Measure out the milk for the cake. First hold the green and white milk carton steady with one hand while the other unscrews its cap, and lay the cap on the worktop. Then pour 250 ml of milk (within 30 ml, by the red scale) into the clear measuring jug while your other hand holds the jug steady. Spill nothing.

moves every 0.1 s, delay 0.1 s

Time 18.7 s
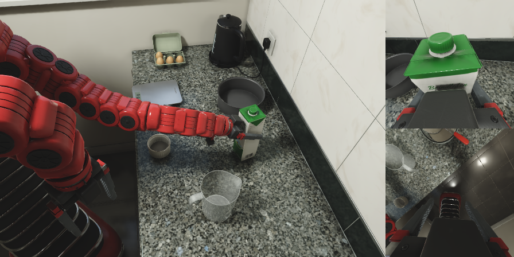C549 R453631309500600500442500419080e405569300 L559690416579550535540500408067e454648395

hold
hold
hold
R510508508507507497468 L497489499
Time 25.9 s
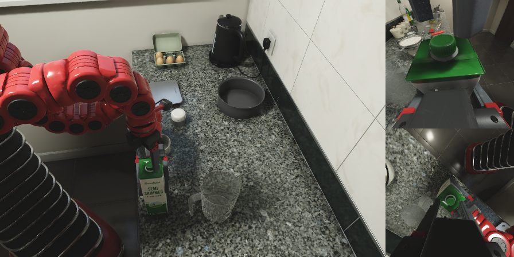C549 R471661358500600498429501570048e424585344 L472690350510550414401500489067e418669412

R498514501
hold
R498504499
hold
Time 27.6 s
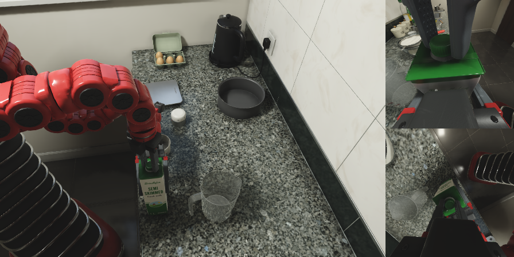C549 R471665358501600498405501531026e424589344 L472690350511550414401501488067e417668412

R498498500499428501500
R498498500500428501500
R498498500500428501500
R499498500500428501500
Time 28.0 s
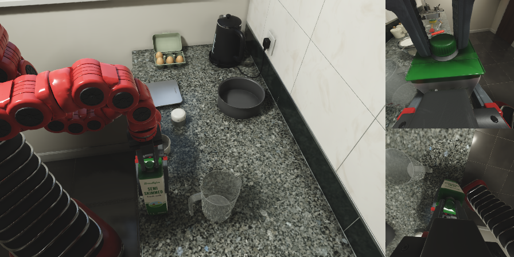C549 R471665358500600497412499453026e424588345 L472690350511550414401501488067e417668412

R499498500500427501500
R499498501500427502500
R498498500500427502500
R498498500500428502500
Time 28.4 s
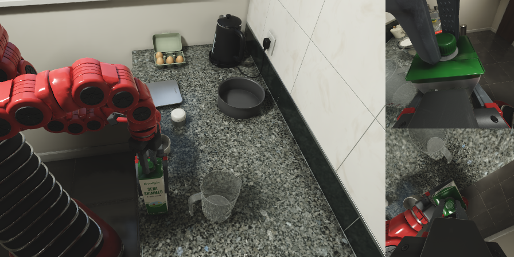C549 R471665358500600496473497404026e424588346 L472690350511551415401502488067e417668412

R498498500501428502500
R498498500501428502500
R498498500501428502500
R497497500501428502500
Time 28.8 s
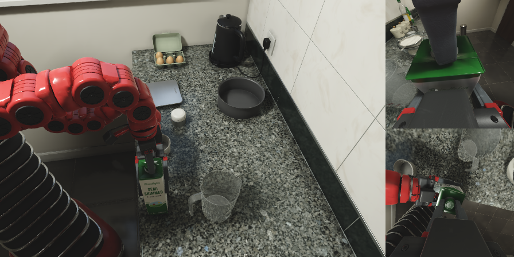C549 R471665358501600496551496414026e424588345 L472690350511551415401501488067e417668412

R497497500500428502500
R497497500500428503500
R497497500500428503500
R497497500500428503500
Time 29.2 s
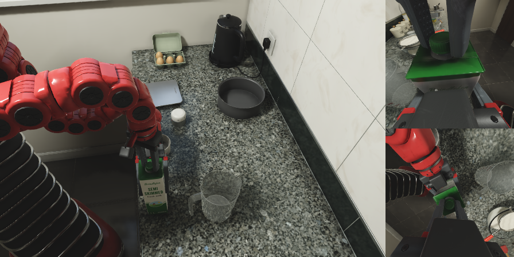C549 R471665358501600497597498477026e424588345 L472690350510551415401501488067e418668412

R497497499500428502500
R497497499500428503500
R497497499500428503500
R497497499499428503500
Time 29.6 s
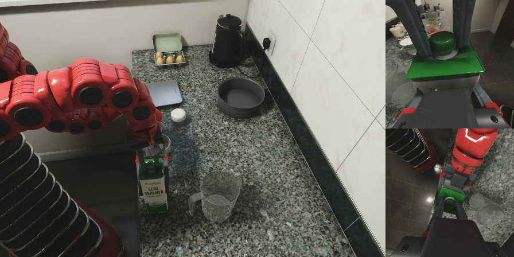C549 R471664358501600497584501554026e424588345 L472690350510551414401500488067e418668412

R497497499499431502500
R497496500499450501500
R498494500500472500500
R498489500500489500500
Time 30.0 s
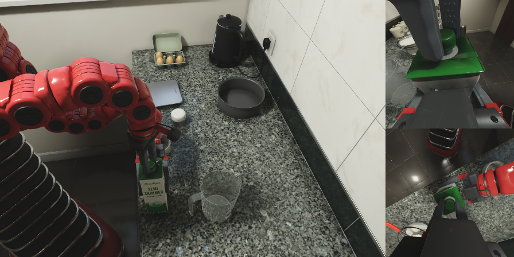C549 R471664358501600497530503595026e424588345 L472690350510551414401500489067e418668412

R498484500
R497479500
R497478500
R497483500
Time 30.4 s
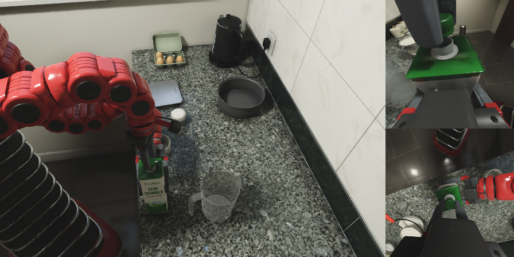C549 R471659359501600497524503597026e423585344 L472690350510551414401500489067e418668412

R497490499
hold
hold
hold
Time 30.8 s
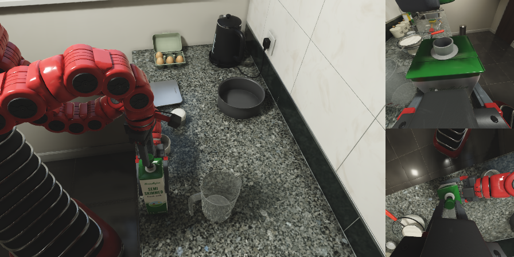C549 R471656359501600497525503597026e423583345 L472690350510551414401500489067e418668412

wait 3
R498498499
hold
hold
R507502491499510496500
R517506481498521491500
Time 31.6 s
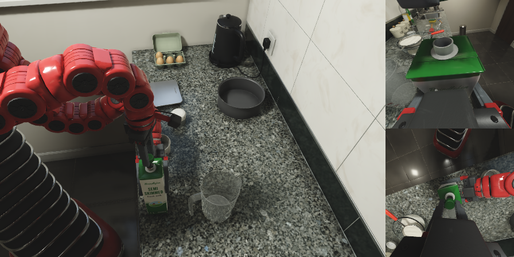C549 R472656358501600497526503596026e424583344 L472690350510551414401500489067e418668412

R526513470497533487500
R528519464497541484500 L499497499
R524527461498546485500 L500490500e505498505
R516532462501548486500e500519484 L504482502499499500500e509494511
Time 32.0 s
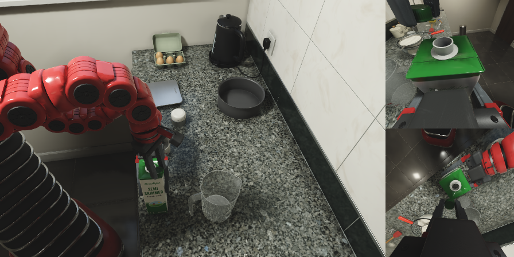C549 R480662348513599490563500578026e424587341 L472690350510551414401500489067e418668412

R507536466505549489500e500520481 L519479509500494500500e514489520
R499537470508550491500 L535480518501488501500e518485521
R494536476511550494500 L547482528502483501500
R491534480513549495500 L552482536502480501500
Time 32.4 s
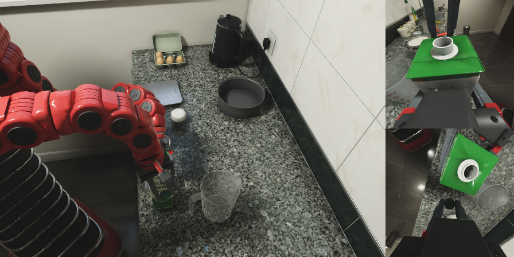C549 R482674338517598488594488533026e423593334 L482684355518551416402500479067e423664418

R489532482514549497500 L550485544501479500500
R488530483515549497500 L547488550500479499500
R489528484515549498500 L547491552500479499500
R489527485516549499500 L549495550500479500500
